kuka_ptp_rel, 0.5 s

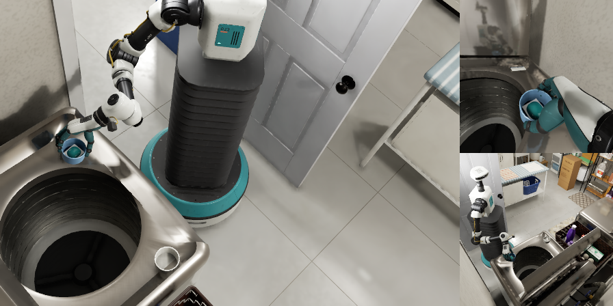R joints -7 32 116 -23 -87 104, 400 -482 96, 47 -21 -85, 0 -97 24, 69, tips 15 6 124, 21 90 125, 4 89 125, -13 85 122, -27 86 109. Torso joints 407. Camera 1256 -222 1641, -50 15 -86, 0 99 17

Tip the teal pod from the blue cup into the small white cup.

PTP_REL {A1 17.33, A2 -13.17, A3 -9.29, A4 1.51, A5 7.75, A6 -29.92}
GRIP(53.6)
SET_ring({ring_x 0.0, ring_y -1.0, ring_z 0.0})
